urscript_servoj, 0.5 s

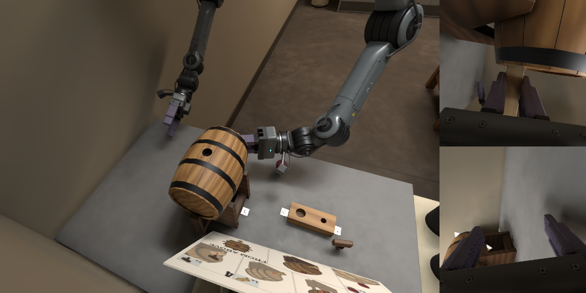R joints 2 11 -37 60 0 19 -98, 485 -41 874, 79 55 -28, -5 -40 -92, 94. L joints -17 17 1 68 -42 41 -102, 388 218 934, 80 -59 0, 0 0 100, 24. Torso joints 655. Base. Camera 645 580 1455, -33 -56 -76, -80 59 -9
servoj([0.0326, 0.1858, -0.6410, 1.0422, -0.0087, 0.3322, -1.7057]) # right
rq_move(0) # right
servoj([-0.2933, 0.2920, 0.0128, 1.1885, -0.7399, 0.7106, -1.7764]) # left
rq_move(191) # left
set_torso([0.655])
set_base([0.000, 0.000, 0.0000])

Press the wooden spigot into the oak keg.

servoj([0.0421, 0.1794, -0.6417, 1.0327, -0.0096, 0.3336, -1.7059]) # right
servoj([-0.2668, 0.2838, 0.0350, 1.1848, -0.7086, 0.7004, -1.7696]) # left
rq_move(255) # left
